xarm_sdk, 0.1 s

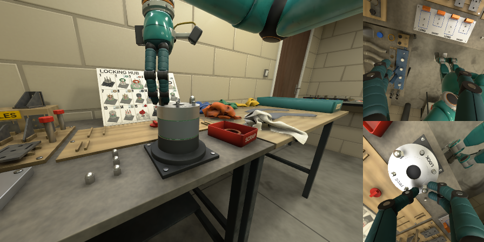R 414 -204 1001, 1 0 -100, -76 66 -1, 17, tips 0 -18 146, 12 17 147, -12 17 147. L 339 403 1262, 0 0 -100, 0 -100 0, 126, tips 0 75 145, 12 -74 147, -12 -74 147. Base. Head -40 15. Camera 175 -60 1017, 74 -62 -26, -64 -77 0
right.set_servo_cartesian([414.4, -203.5, 1001.1, -179.6, 0.3, -131.0])
right.set_gripper_position(116)
right.move_thumb(0.0, -17.6, 145.5)
right.move_index(11.5, 16.6, 146.7)
right.move_middle(-11.5, 16.8, 146.6)
left.set_servo_cartesian([339.0, 403.0, 1262.3, 180.0, -0.2, 0.0])
left.set_gripper_position(850)
left.move_thumb(0.0, 75.1, 145.4)
left.move_index(11.5, -74.0, 146.6)
left.move_middle(-11.5, -74.0, 146.6)
base.move(0.0, 0.0, 0.0)
head.move(-40.0, 15.0)

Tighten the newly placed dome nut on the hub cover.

right.set_servo_cartesian([415.0, -202.8, 1001.1, -179.7, -0.2, -102.5])
right.set_gripper_position(117)
right.move_thumb(0.0, -18.3, 145.5)
right.move_index(11.5, 16.6, 146.6)
right.move_middle(-11.5, 17.1, 146.8)
left.set_servo_cartesian([339.0, 402.8, 1262.9, 180.0, -0.2, 0.0])
base.move(0.0, -0.1, 0.0)
